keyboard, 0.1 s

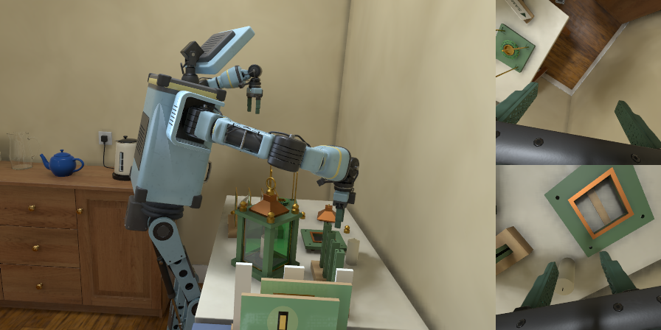R 356 491 1225, 0 100 -1, 37 1 93, 60. L 38 175 1983, 0 100 0, -36 0 93, 110. Base. Camera 622, 1 24 97, 100 -5 0

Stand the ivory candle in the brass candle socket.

R> d9 f1 s15 q1
